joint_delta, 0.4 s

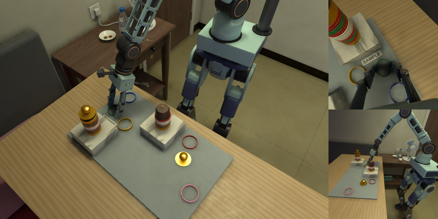R joints 26 41 1 106 -3 13 2, 558 -244 35, 32 -15 -94, -41 -91 1, 59. Torso joints 426. Base. Camera 1002 274 830, -53 -33 -78, -53 85 0

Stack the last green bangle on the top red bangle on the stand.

R494456502511501532501495
